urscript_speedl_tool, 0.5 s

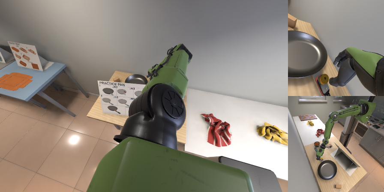R 71 678 684, 6 99 11, -30 -8 95, 46, tips 15 16 124, 24 77 126, 6 77 125, -10 40 66. Base. Head -74 56. Camera 803, 0 83 56, 100 0 0

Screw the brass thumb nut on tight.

speedl(in_tool([-0.039, 0.081, -0.067, -0.05, -0.41, -0.99]), a=5)
rq_move(133)
set_thumb([0.000, 0.000, 0.000])
set_index([0.000, 0.000, 0.000])
set_middle([0.000, 0.000, 0.000])
set_ring([0.000, 0.000, 0.000])
set_base([0.000, 0.000, 0.000])
set_head([0.00, 0.00])
